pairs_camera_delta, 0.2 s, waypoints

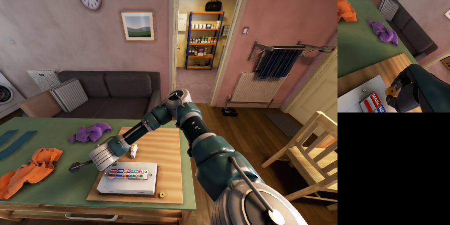R -278 248 576, 0 78 62, -43 -56 71, 9, tips 15 30 124, 15 63 125, 7 45 62, -10 43 56, -22 42 51. Base. Camera 1492, 0 -78 -63

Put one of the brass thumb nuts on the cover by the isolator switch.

position x=-31 y=+22 z=-18 rotation rx=-0.1 ry=-1.9 rz=-0.9 grip=-9 thumb thumb_x=+1 thumb_y=+17 thumb_z=-5 index index_x=+2 index_y=-16 index_z=-5 middle middle_x=+0 middle_y=+0 middle_z=+0 ring ring_x=+0 ring_y=+0 ring_z=+0 little little_x=+0 little_y=+0 little_z=+0 | base forward=+0 left=+0 turn_left=+0.0
